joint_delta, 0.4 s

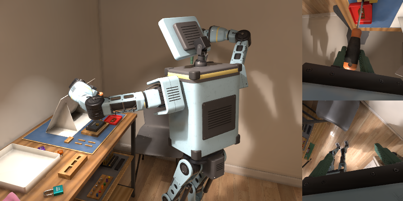R joints -15 137 32 92 131 -87 24, 436 -362 1260, 0 0 -100, 0 -100 0, 110. L joints 73 70 -58 77 -51 76 -73, 501 401 1085, 22 -76 -61, 96 28 -1, 33. Torso joints 505. Base. Camera -920 920 1728, 77 -50 -40, -53 -85 3

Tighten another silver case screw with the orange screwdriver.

R498500500499500501499500 L475603492640442315696468 B500500500
